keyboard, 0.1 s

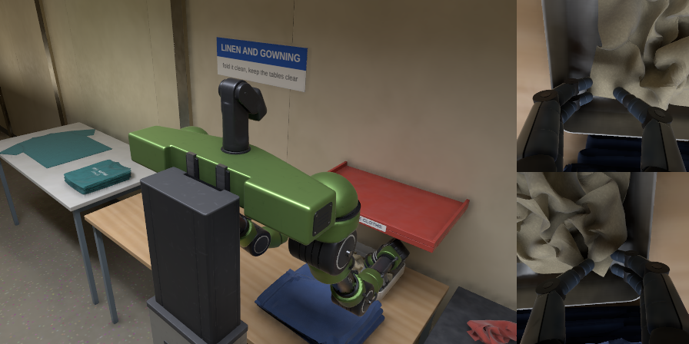R 477 1077 1215, 9 99 8, 75 -2 -66, 22, tips 0 -21 145, 12 19 147, -12 18 147. L 317 1081 1358, 8 99 9, 75 0 -66, 28, tips 0 23 145, 12 -23 147, -12 -21 146. Base. Camera 1107, 1 43 90, 100 -1 0

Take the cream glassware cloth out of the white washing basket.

R> z4 middle 0 1 1 L> a1 z3 middle 0 -2 0
